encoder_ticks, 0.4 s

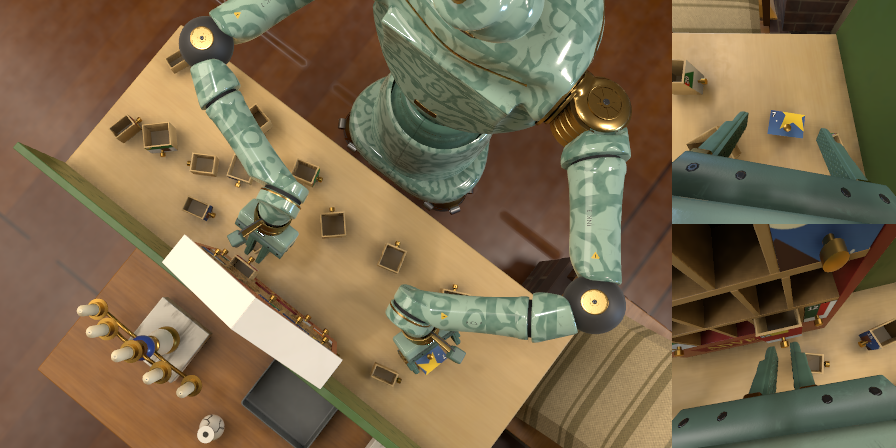R joints 99 25 -98 95 79 -85 103, 623 -87 118, 55 0 -83, 0 -100 0, 18. L joints 111 39 -116 97 106 -111 169, 559 321 109, 16 52 -84, 96 -30 0, 90. Torso joints 254. Base. Camera 569 84 1335, -8 -6 -100, -62 79 0
3180,2329,929,3129,2944,1080,3225,18,3309,2494,729,3155,3254,780,3970,90,254,0,0,2048

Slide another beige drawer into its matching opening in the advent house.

3176,2318,935,3092,2945,1094,3195,18,3319,2495,730,3157,3265,773,3970,76,254,0,0,2048
